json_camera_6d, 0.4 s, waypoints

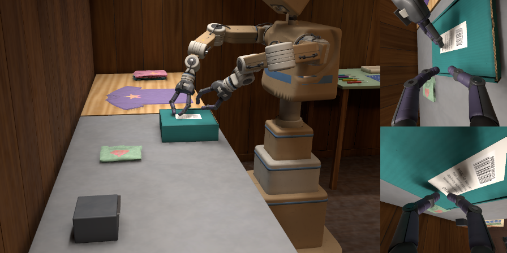R -56 -63 1878, -29 94 -17, 85 17 -50, 14, tips 0 -15 146, 0 15 147. L 48 -93 1775, -70 47 53, 68 67 30, 16, tips 0 17 146, 0 -16 146. Base. Camera 628, 0 -95 -32
{"right": {"position": [-0.056, -0.063, 1.878], "rotation": [0.438, 0.287, 0.852, 0.852, 0.170, -0.495], "gripper": 0.014, "thumb": [0.000, -0.015, 0.146], "index": [0.000, 0.015, 0.147]}, "left": {"position": [0.048, -0.093, 1.775], "rotation": [0.216, -0.572, 0.792, 0.680, 0.670, 0.298], "gripper": 0.016, "thumb": [0.000, 0.017, 0.146], "index": [0.000, -0.016, 0.146]}, "base": [0.000, 0.000, 0.000]}

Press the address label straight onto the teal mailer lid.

{"right": {"position": [-0.046, -0.057, 1.869], "rotation": [0.443, 0.294, 0.847, 0.848, 0.168, -0.502], "gripper": 0.015, "thumb": [0.000, -0.016, 0.146], "index": [0.000, 0.014, 0.147]}, "left": {"position": [0.025, -0.089, 1.710], "rotation": [0.216, -0.571, 0.792, 0.679, 0.670, 0.298], "gripper": 0.015, "thumb": [0.000, 0.016, 0.146], "index": [0.000, -0.017, 0.146]}, "base": [0.000, -0.001, 0.000]}
